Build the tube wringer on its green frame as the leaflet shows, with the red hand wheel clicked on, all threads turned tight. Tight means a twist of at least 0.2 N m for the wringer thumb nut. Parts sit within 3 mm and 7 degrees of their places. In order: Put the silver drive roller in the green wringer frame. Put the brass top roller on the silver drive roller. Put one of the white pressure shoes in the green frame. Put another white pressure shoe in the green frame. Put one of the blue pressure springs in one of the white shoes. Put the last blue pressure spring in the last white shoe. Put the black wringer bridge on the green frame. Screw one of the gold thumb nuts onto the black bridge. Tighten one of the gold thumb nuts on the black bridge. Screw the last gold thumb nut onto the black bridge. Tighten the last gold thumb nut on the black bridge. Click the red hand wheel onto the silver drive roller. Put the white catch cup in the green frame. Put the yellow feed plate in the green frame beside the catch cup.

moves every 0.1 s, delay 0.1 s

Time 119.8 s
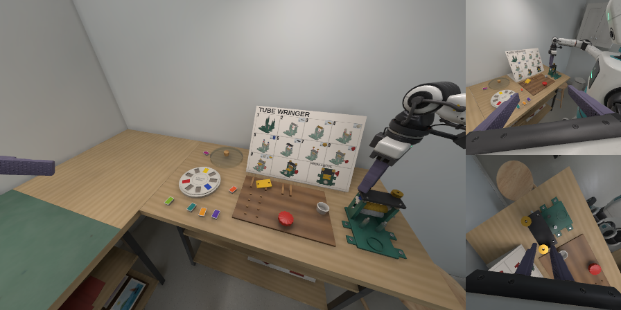C535 R604590333501600501419501442035e623525260 L434537284586538535545475415128e372574218

R500500500499448500500e499499501
R500500500499448500500
R500500501500448500500
R501500500500448500500
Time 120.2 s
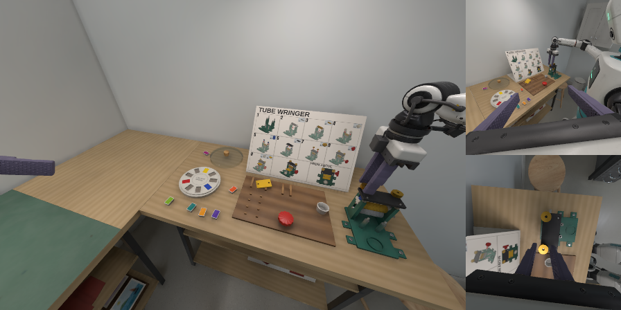C535 R604590333500600500483500401035e623525260 L434537284586538535545475415128e372574218

R500500500500447500500
R500500500500447500500
R500500500500448500500
R500500500500448500500e500498499
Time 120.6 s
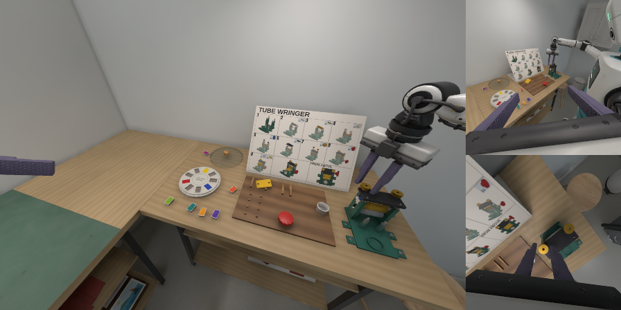C535 R604590333500600500559500419035e623527260 L434537284586538535545475415128e372574218

R500500500500448500500
R500499501500447500500
R500501500500447500500
R500500500500448500500
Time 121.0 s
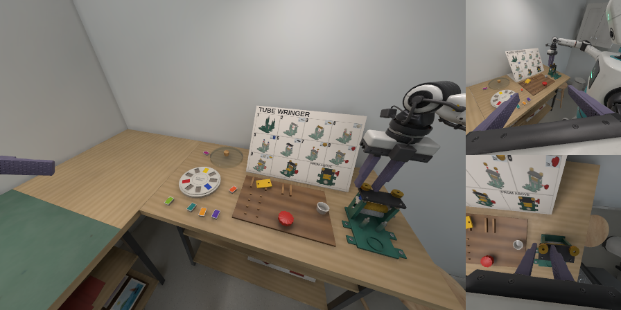C535 R604590333500600500599500485035e623527260 L434537284586538535545475415128e372573218

R500500500500448500500
R500500500500448500500
R500500500500448500500
R500500500500447500500e500499500
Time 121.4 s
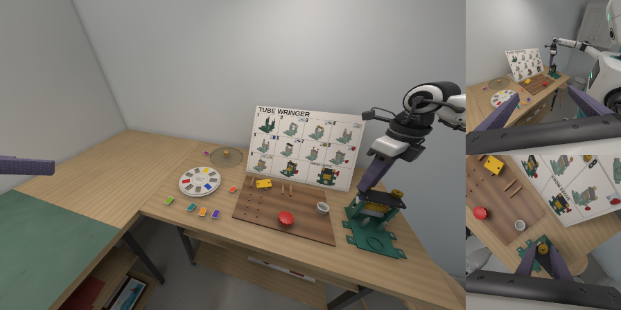C535 R604590333500600500580500560035e624528260 L434537284586538535545475415128e372573218

R500500500500447500500
R500500500500448500500
R500500500499448499500
R500500500500447499500
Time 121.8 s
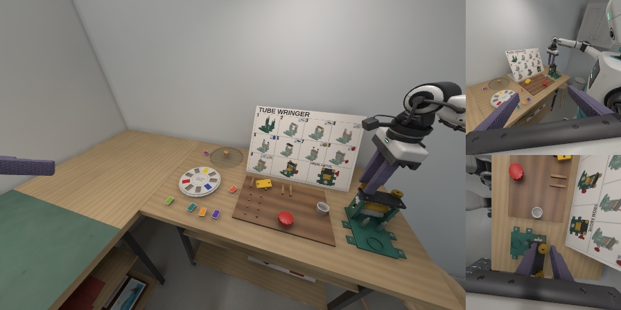C535 R604590333500600501513499599035e624529261 L434537284586538535545475415128e372574218

R500500500500447500500
R500500500499448500500e499499501
R500500500499448500500
R500500500500448500500
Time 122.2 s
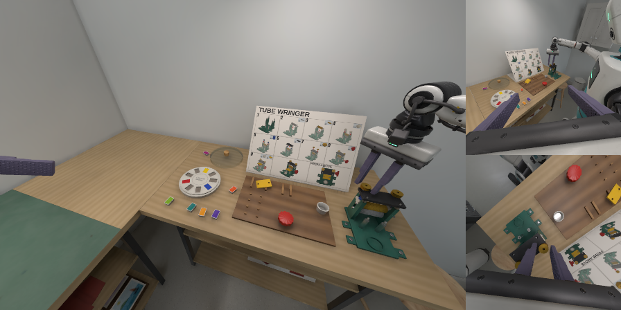C535 R604590333500600500438500579035e623529261 L434537284586538535545475415128e372574218

R500501500500448500500
R500500500500452500465
R500500500500473500500
R500501500500500500500
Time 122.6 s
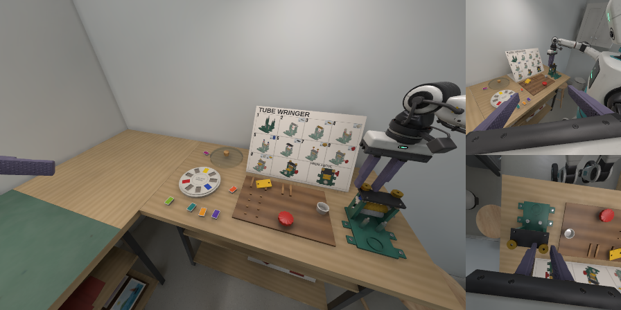C535 R604590333500600500402500519035e624530261 L434537284586538535545475415128e372574218

R500501500500527500500e499495501
R500500500500545500500
R500500500500553500500
R500500500500555500500
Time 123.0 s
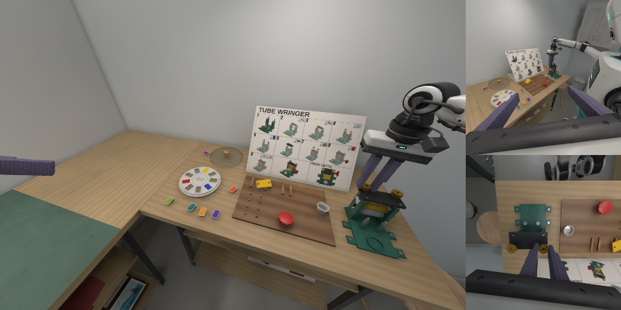C535 R604590333500600500420500560024e624529260 L434537284586538535545475415128e372574218

R500500500500555500500
R500500500500555500500
R500500500500555500500
R500500500500555500500
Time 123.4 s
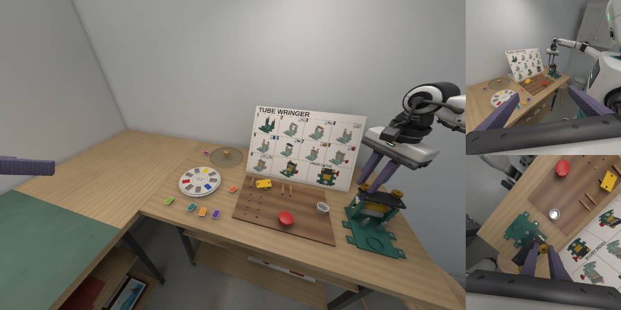C535 R604590333500600500491500600024e624529261 L434537284586538535545475415128e372574218

R500500500500554500500e500495498
R500500500501554500500
R500500501500555500500
R500500501500555500500
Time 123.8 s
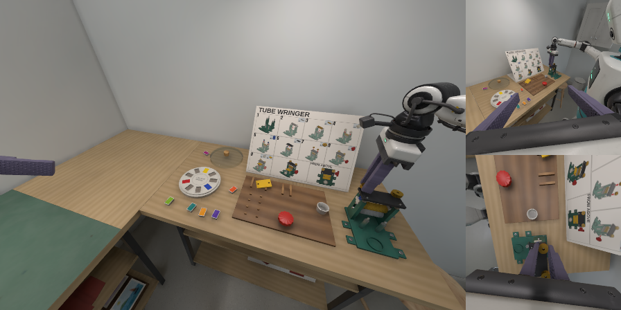C535 R604590333500600500567500574024e623528261 L434537284586538535545475415128e372574218

R500500501501555500500
R500500501501555500500
R500500501501555500500e500496499
R500500501500555500500
